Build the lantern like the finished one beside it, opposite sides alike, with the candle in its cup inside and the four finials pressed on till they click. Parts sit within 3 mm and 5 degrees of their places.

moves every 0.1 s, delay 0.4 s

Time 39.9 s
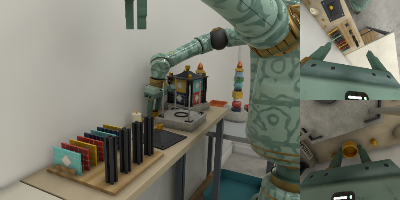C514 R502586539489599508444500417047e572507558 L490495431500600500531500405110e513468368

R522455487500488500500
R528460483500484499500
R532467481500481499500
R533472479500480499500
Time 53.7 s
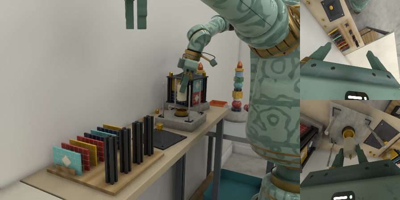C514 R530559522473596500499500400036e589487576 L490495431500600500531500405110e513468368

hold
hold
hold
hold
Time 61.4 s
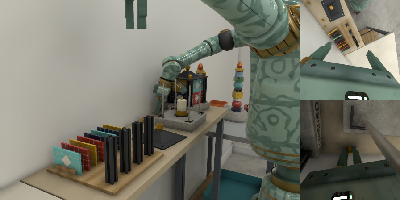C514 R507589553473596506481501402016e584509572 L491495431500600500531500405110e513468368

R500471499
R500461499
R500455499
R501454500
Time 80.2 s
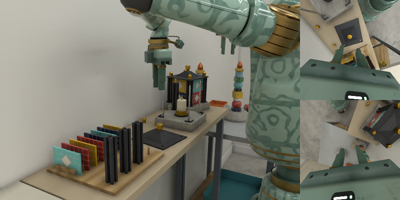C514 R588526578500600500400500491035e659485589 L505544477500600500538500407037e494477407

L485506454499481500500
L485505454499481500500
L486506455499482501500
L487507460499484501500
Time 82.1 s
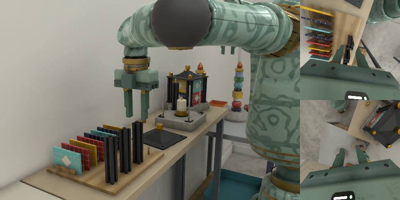C514 R588525578500600500400500491035e658485589 L490554430500600500587500450037e512492361

L501514499
L500508500
hold
hold
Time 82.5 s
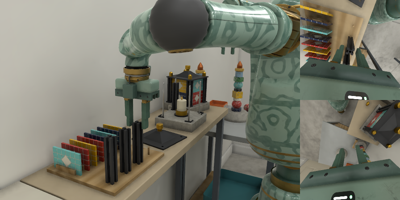C514 R588525578500600500400500491035e658485589 L490561430499600500587501451037e511494362

hold
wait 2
L500499499
hold
hold
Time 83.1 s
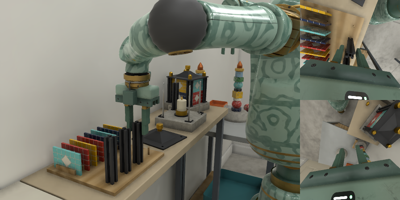C514 R588525578500600500400500491035e658485589 L490564430499600500587501451037e511494362

L500500500
hold
L500500500500500500462
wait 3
L500498500
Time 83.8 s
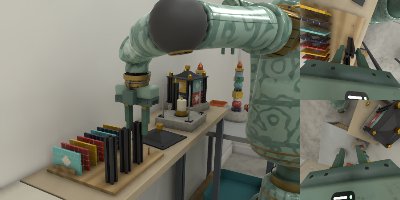C514 R588526578500600500400500491035e658485589 L490564430499600500587501451037e511494362

L500491500
L500483500
L501471501
L502462504
L506457510
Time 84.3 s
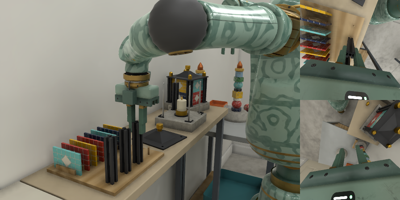C514 R588526578500600500400500491035e658485589 L490564430499600500587501451021e511494362

L511459518e492482512
L518466529e485477523
L524474539e480476532
L528480544500500499500e479476538
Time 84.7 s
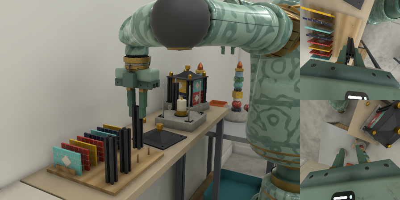C514 R588525578500600500400500491035e658485589 L491551431499600500587501451021e512493361

L529484545
L529485546
L529485547
L529485547
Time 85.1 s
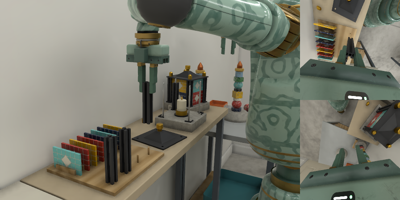C514 R588525578500600500400500491035e658484589 L499537444499600499587501451021e506484370

L529486547
L529486546
L529485547
L529485547
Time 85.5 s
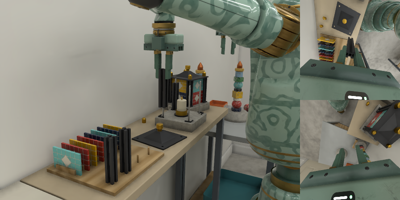C514 R588525578500600500400500491035e658484589 L510531463499600499587500451021e498475390

L529485547
L529485547e513487550
L528485547
L528485547
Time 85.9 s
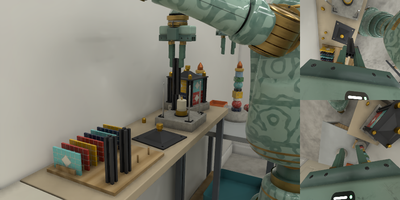C514 R588525578500600500400500491035e658484589 L522525482499600499587500451021e496469412

L529485547
L529485547
L528488546501501500500
L523501538
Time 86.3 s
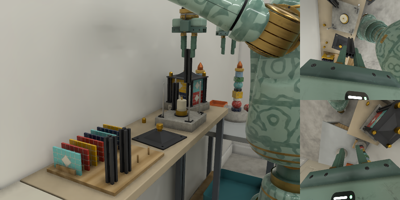C514 R588526578500600500400500491035e658485589 L534519502499600499587500451021e501464434

L517515529
L509519516
L503515506
L500508501
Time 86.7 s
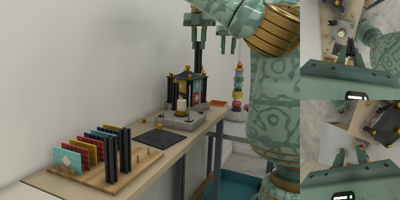C514 R588526578500600500400500491035e658485589 L546514520500600499587500450021e512460454

hold
hold
L500499500
hold
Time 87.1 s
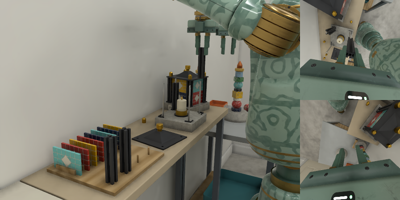C514 R588526578500600500400500491035e658485589 L549521526500600499587500450021e516464462

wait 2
L500504500
L500509501
L500513501
L500517500
L500525499
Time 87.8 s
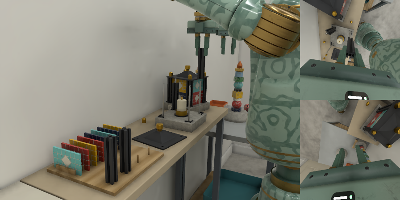C514 R588526578500600500400500491035e658485589 L549521526500600500587500450021e516465462

L500533499
L501538499501500500500
L501540499
L501540499
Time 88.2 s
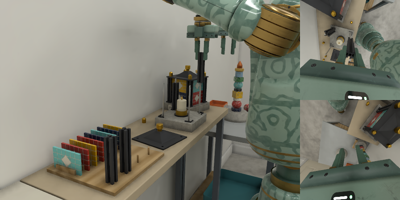C514 R588526578500600500400500491035e658485589 L549526527500600500587500450021e515468463

L501537499
L501529499
L501521499
L500515499
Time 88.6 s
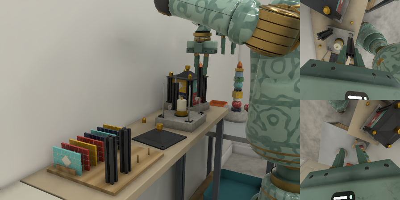C514 R588526578500600500400500491035e658485589 L549542527499600501587501450021e513476465

L500510499
L501506499
hold
hold
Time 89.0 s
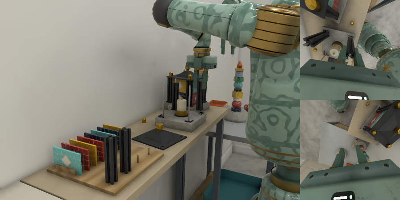C514 R588526578500600500400500491035e658485589 L549555527499600501587501450021e512484466

L501499499499500500516
hold
hold
hold
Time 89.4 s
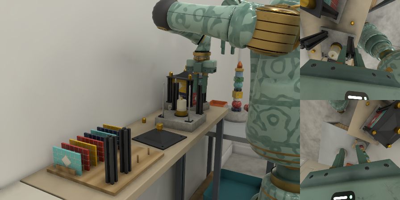C514 R588526578500600500400500491035e658485589 L549558527499600501587501450021e512486467

L499498500
L499492500
L500483499
L499472497
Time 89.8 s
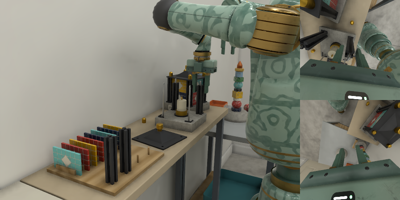C514 R589526578500600500400500491035e658485589 L549558527499600500587501450037e512486467

L495465492
L486473477
L477487462
L472498453
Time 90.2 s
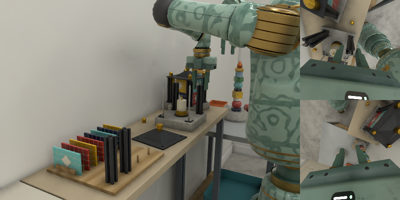C514 R588526578500600500400500491035e658485589 L549553526499600500587501450037e512484466

L471502451
L471503451
L471503451
L471504451
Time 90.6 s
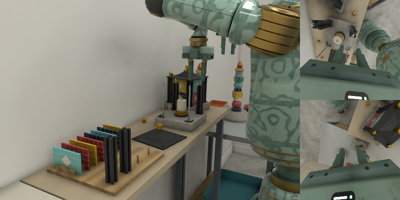C514 R589526578500600500400500491035e658485589 L542544516499600500587501450037e507476457

L471504451
L471504451499500499500
L470503451
L471504451
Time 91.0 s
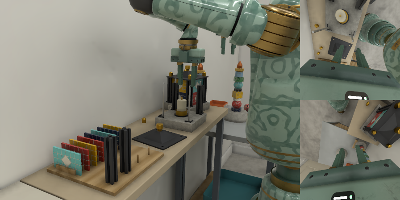C514 R589526578500600499400500491035e659485589 L530545495499600501587501450037e497476436

L471504451
L470504451
L470503451
L470503450
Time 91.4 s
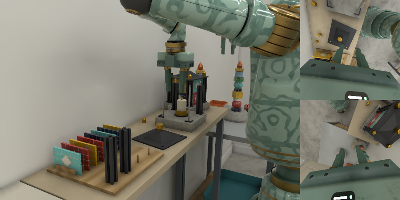C514 R588526578500600500400500491035e659485589 L518546475500600501587500450037e494477412

L471504451
L470504451500500501500
L470504451
L470504450
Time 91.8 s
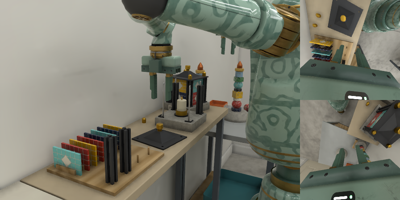C514 R588526578500600500400500491035e659485589 L506548455500600501587500450037e498480387

L470504451
L473505456
L477506462
L486508476
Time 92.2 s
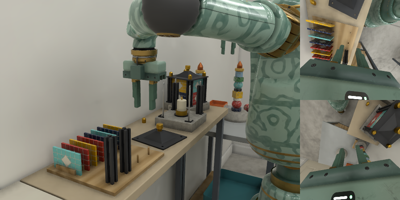C514 R588525578500600500400500491035e658485589 L494549435500600501587501450037e508488366

L493510488
L498507496
hold
hold
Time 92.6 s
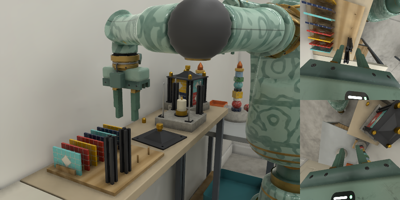C514 R588525578500600500400500491035e659485589 L484551418500600502587501451037e518496355

hold
L500500500
hold
hold
hold
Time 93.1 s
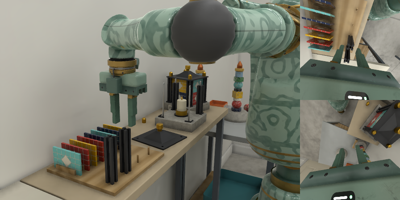C514 R588525578500600500400500491035e658485589 L483554417500600500587500451037e519497354

L501506500
L501512500
L501517500
L501520499500499500500
L501518499
L501514500
L501508500
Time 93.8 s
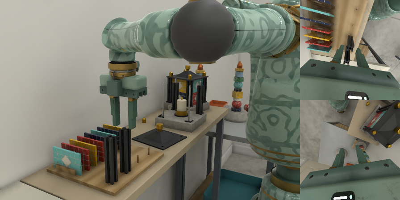C514 R588525578500600500400500491035e658485589 L483556417500600500587500450037e519497354

hold
hold
hold
L500499500500500500462
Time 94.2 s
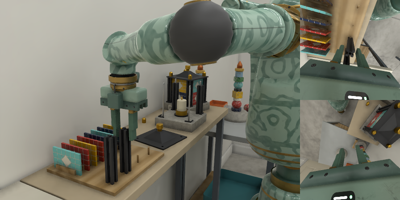C514 R588525578500600500400500491035e658485589 L483563417500600500587500451037e519497355

hold
hold
hold
L500496500
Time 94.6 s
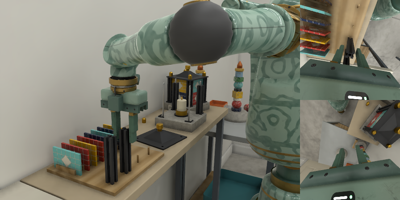C514 R588525578500600500400500491035e658485589 L483564417500600500587500451035e519498355

L500488500
L500477501
L500466502
L502460506
L504459514
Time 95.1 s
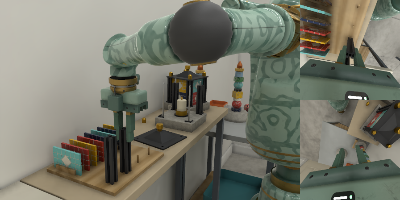C514 R588525578500600500400500491035e658485589 L483564417500600500587500451021e519498355

L507464526
L511472538
L514479546
L515484550
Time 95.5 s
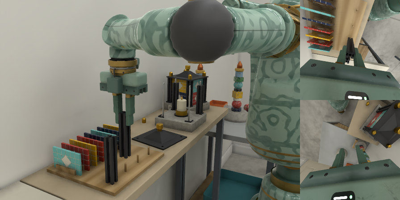C514 R588525578500600500400500491035e658485589 L483551418500600501587501451021e519496354

L516487551
L516488552
L515488552
L515488552
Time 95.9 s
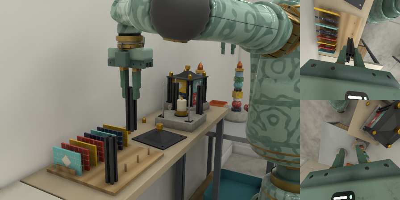C514 R588526578500600500400500491035e658485589 L487539432500600500587500451021e510488364

L516488552
L515488552
L515488552500501500500
L515488552
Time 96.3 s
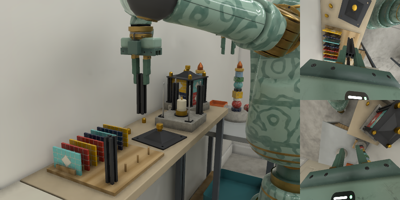C514 R588525578500600500400500491035e658485589 L493533453500600500587500451021e500480382

L515488552501500500500
L515488552
L515488552
L514488552
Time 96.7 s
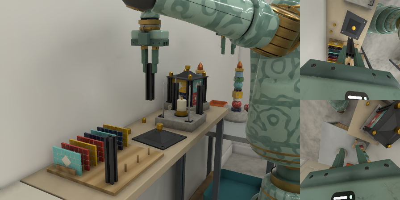C514 R588525578500600500400500491035e658485589 L500528475500600499587500451021e495475403

L513489549
L512490544
L509494533
L505500519
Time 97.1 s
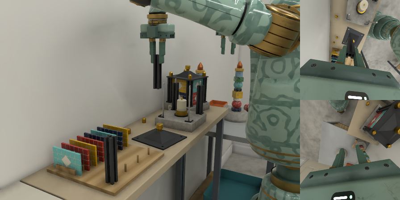C514 R588525578500600500400500491035e658485589 L506523496500600499587499451021e496471425

L501504507
hold
hold
L500500500
